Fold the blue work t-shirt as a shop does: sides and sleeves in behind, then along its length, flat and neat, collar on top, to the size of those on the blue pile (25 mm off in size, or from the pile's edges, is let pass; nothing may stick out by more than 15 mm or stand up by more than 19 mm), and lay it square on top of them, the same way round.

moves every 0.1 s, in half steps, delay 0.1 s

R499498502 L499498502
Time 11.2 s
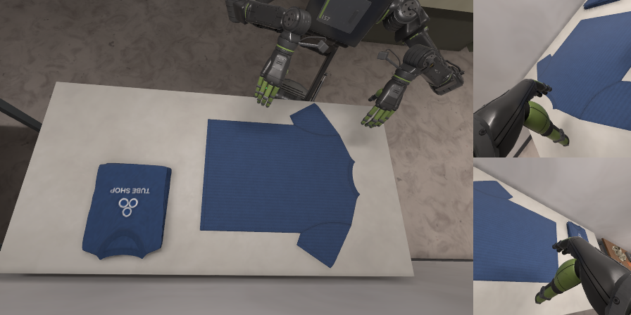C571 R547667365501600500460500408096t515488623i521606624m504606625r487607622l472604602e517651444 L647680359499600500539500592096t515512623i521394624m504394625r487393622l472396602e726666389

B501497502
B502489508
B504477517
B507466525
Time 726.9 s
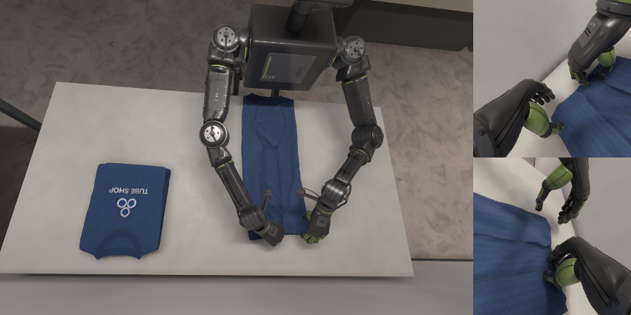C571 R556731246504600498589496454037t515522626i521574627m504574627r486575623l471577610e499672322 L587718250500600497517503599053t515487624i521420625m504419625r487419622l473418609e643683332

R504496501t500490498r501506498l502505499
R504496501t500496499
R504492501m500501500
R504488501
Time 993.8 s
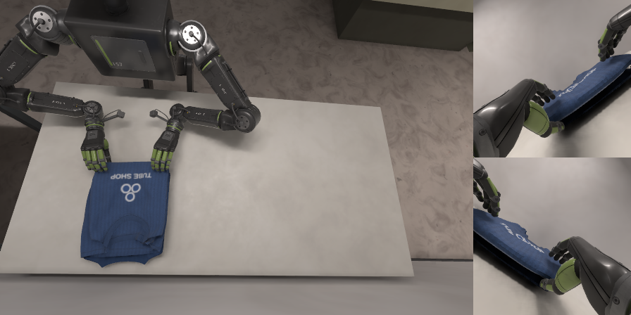C571 R392721307517564425514423437059t515509625i521583627m504583626r487582623l471586610e308683360 L442720310479564426517577562060t515492625i521417626m504416626r486415622l471414610e527681344

Rl501503499 L499498502l501497499
R501496503i500501500 L497498503m500499500
Rr500501500
L499496502
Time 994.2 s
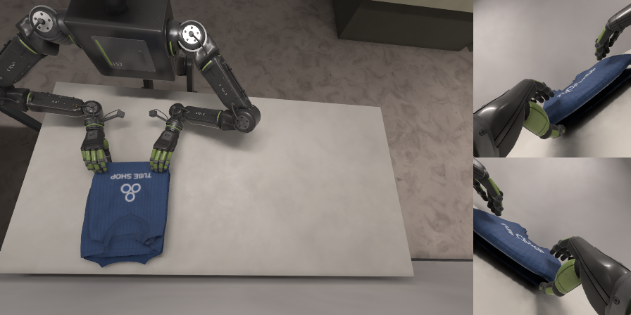C571 R392721307517565426514424437065t515507624i521587626m504587626r487588622l473590609e308683360 L442720310480565427518576563066t515494624i521413625m504413625r488412622l473411609e526681344

L499496502
R501496503 L499496502
hold
R501496503 L499496502
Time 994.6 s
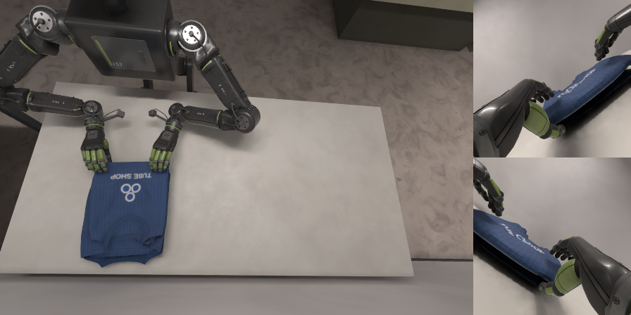C571 R392721307517565426514424437065t515507624i521587626m504587626r487588622l473590609e308683360 L442720310480565427518576563066t515494624i521413625m504413625r488412622l472410609e526681344

hold
R501496503502500501500 L499496502
hold
L499498502
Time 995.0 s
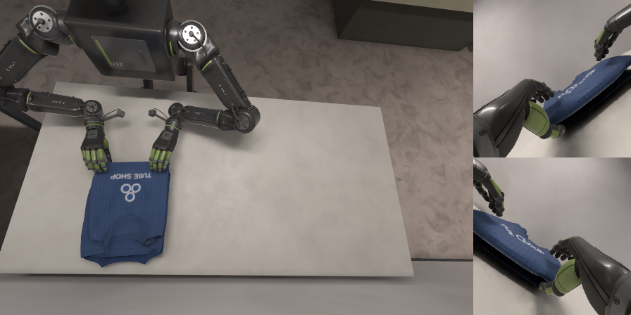C571 R392720307517566426514424436065t515507624i521587626m504587626r487588622l473590609e308682360 L442719310480565427518576563066t515494624i521413625m504413625r488412622l472410609e526681344

hold
hold
R501498504502500501500t500494500i500506500m500506500r500506500l500505498 L499498504504500499500t500506500i500494500m500494500r500494500l500495498
R502498507504500501500t500491500i500509500m500509500r500509500l500508497 L498498506507500498500t500509500i500491500m500491500r500491500l500492497
R502496507506500502500e500492494 L498496506507500498500
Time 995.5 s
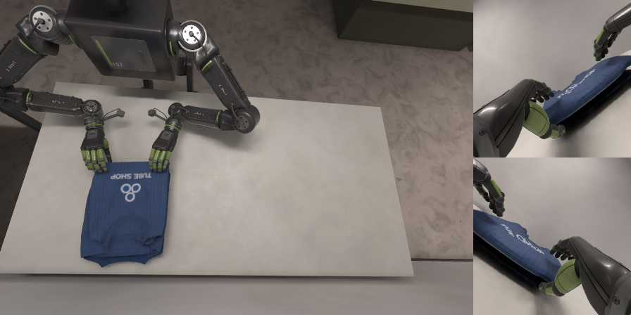C571 R392720308516567427515425435072t515504625i521591626m504590626r487591622l473593608e308682360 L441719310480567428518575564073t515497624i521409626m504409625r488408622l473408608e526681344

R502496507508500501500l500502499e500490494 L498496506507500498500
R502498507510500501500l500501500 L498496506508500496500
R502496507509500503500 L498496506510500497500
R502496505509500503500 L498496506510500497500
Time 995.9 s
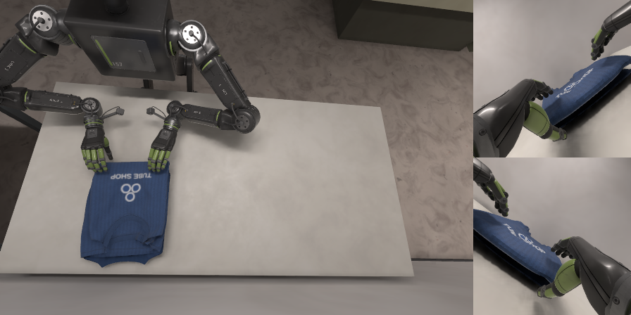C571 R392720309515571432516430430083t515498624i521596626m504596626r487596622l472597606e308680359 L441719311481571432519570568084t515503624i521404626m504404625r488403622l472403606e526680343

R502496505510500501500 L499496504510500497500
R502496505510500501500l500499500 L499496502511500498500
R501494503511500504500 L499496502511500498500
R502494501513500505500 L499494502514500496500
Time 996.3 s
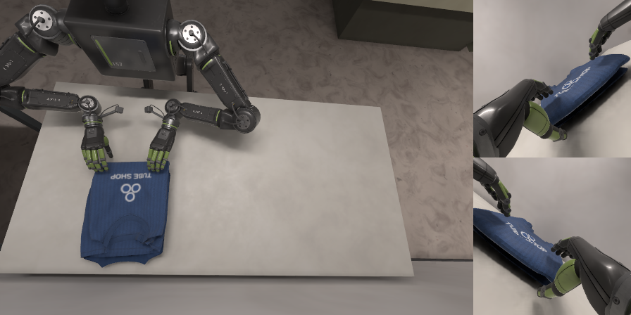C571 R393720310514577437517436425083t515497624i521596626m504596626r487597622l472597606e308678358 L441719312483577439521564574084t515503624i521404626m504404625r488403622l472403606e526678342

R500492500516500503500l500498501 L498492499517500495500
R501490496520500505500 L499488496518500496500e498472489
R502486494521500505500 L498486495520500497500e497464484
R502482494521500505500 L498484493521500495500e498466487
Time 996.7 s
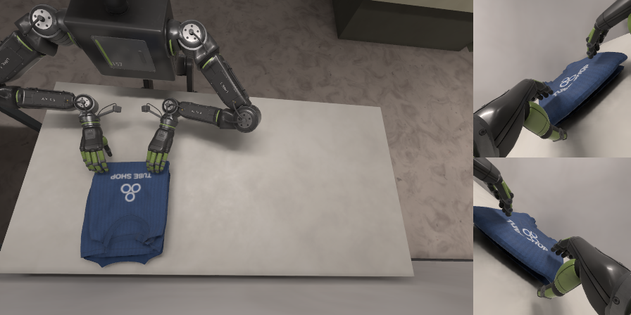C571 R393719309511585448519447417083t515497624i521596626m504596626r487597622l472595607e308674356 L440718311486585449523553582084t515503624i521404626m504404625r488403622l472403606e526672340

R503480492521500505500 L498480493522500493500
R503482492521500505500l500501500 L498480493522500493500
R503482492521500505500e505460479 L496480492521500495500
R503482491520500505500l500502499 L497482490518500496500
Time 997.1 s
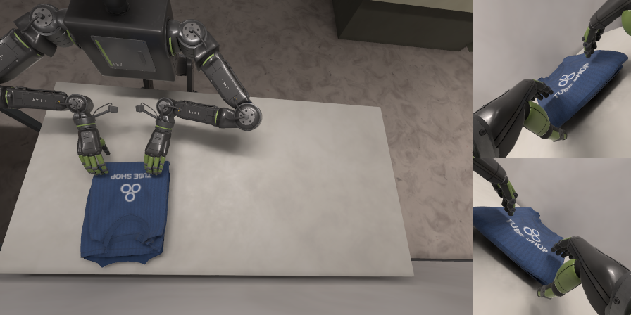C571 R393716308508593463520462410083t515497624i521596626m504596626r487597622l472596607e309666351 L440715310490593464525538589084t515503624i521404626m504404625r488403622l472403606e526665337

R504482489516500503500 L498482487516500497500
R503484486513500505500 L499484485514500496500
R504482482513500505500 L500482483514500496500
R503482480514500503500 L500482481514500496500
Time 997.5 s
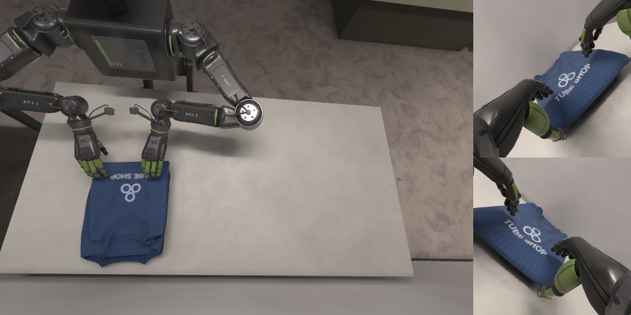C571 R394712305505597475521474406083t515497624i521596626m504596626r487597622l473594607e311660348 L440711307493597476526525593084t515503624i521404626m504404625r488403622l472403606e526659336

R502480482514500503500 L500480481514500496500
R498478480512500502500 L499478478511500498500
R495476479508500503500 L502476477507498498500e493472495
R490476475 L507476475503496499500
